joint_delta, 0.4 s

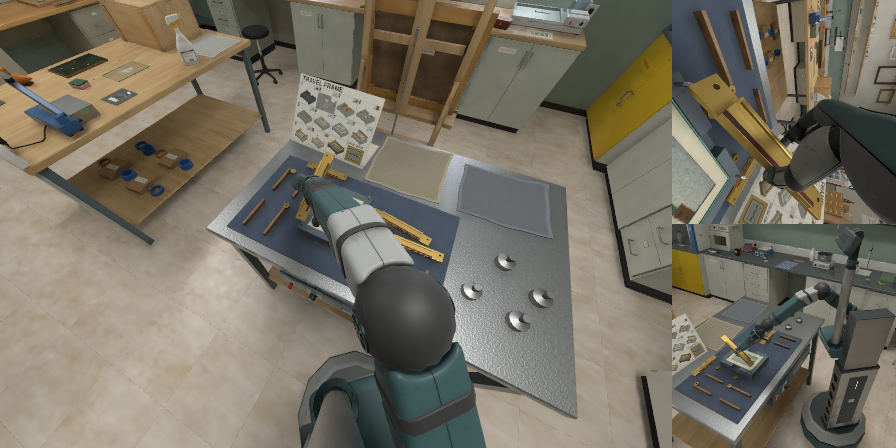R joints -96 46 79 1 -56, -3 753 194, 45 51 -74, -74 67 1, 19, tips 15 24 125, 15 70 125, 6 45 62. Torso joints 690. Base. Head 77 58. Camera -45 240 768, 12 52 -85, 97 -23 0

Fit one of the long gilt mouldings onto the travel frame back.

R484522501467482485t500509498i501492499m500500500 B500500500 E500500
